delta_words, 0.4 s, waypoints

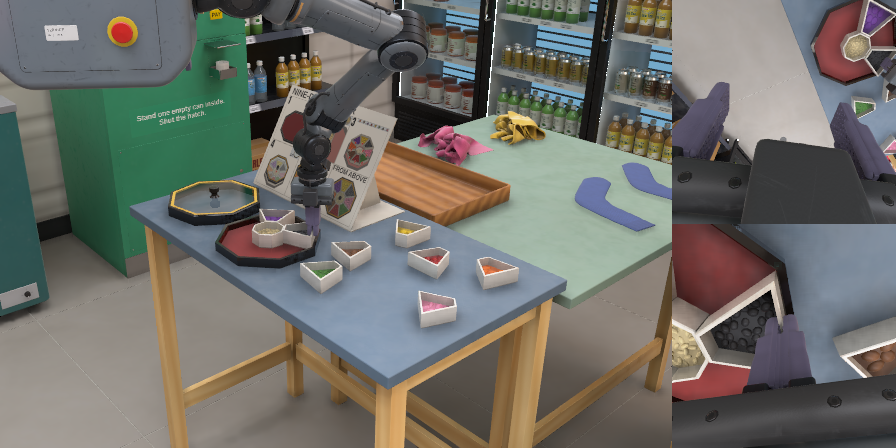R -54 776 1628, 0 100 0, 99 0 -12, 2. L -372 386 1636, 0 100 0, 100 0 10, 94. Base. Camera 1674, 0 42 91, 100 0 0

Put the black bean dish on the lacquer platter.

R right 1 down 5 tipaway 0 close 2 L right 0 B500500500
